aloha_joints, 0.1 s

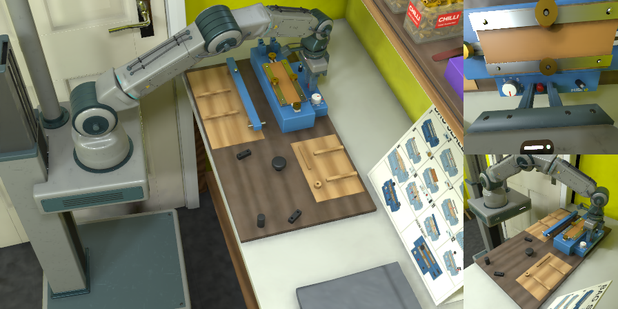R joints -4 56 23 64 -21 63 20, 694 168 69, 0 0 -100, -12 99 0, 25. Torso joints 468. Camera 217 -1179 1383, 11 64 -76, 98 -17 0
[-0.061, 0.983, 0.393, 1.123, -0.369, 1.103, 0.345, 0.23, 0.468]

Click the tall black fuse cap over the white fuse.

[-0.060, 0.977, 0.395, 1.122, -0.368, 1.109, 0.343, 0.23, 0.468]
